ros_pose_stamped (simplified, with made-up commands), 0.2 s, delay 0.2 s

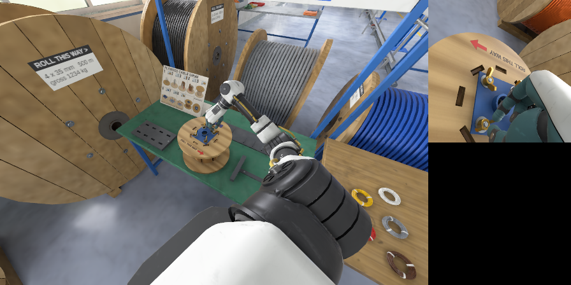R 451 -405 1006, 14 -9 -99, 18 98 -6, 0, tips 15 36 122, 16 56 123, 7 43 73, -10 40 65, -21 39 59. Base. Head -41 51. Camera 49 -55 1546, 47 -41 -78, -66 -76 0
pose: {position: {x: 0.4515, y: -0.4049, z: 1.0057}, orientation: {x: 0.087, y: 0.993, z: -0.038, w: 0.076}}
gripper: {position: 0.0000}
thumb: {thumb_x: 0.0152, thumb_y: 0.0363, thumb_z: 0.1224}
index: {index_x: 0.0164, index_y: 0.0560, index_z: 0.1228}
middle: {middle_x: 0.0065, middle_y: 0.0433, middle_z: 0.0731}
ring: {ring_x: -0.0098, ring_y: 0.0404, ring_z: 0.0652}
little: {little_x: -0.0213, little_y: 0.0394, little_z: 0.0588}
base: {forward: 0.0000, left: 0.0000, turn_left: 0.000}
head: {pan: -0.714, tilt: 0.891}

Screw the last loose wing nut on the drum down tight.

pose: {position: {x: 0.4538, y: -0.4028, z: 1.0054}, orientation: {x: 0.069, y: 0.994, z: -0.031, w: 0.083}}
gripper: {position: 0.0069}
thumb: {thumb_x: 0.0150, thumb_y: 0.0315, thumb_z: 0.1240}
index: {index_x: 0.0152, index_y: 0.0624, index_z: 0.1248}
little: {little_x: -0.0211, little_y: 0.0394, little_z: 0.0589}
base: {forward: -0.0001, left: 0.0000, turn_left: 0.000}
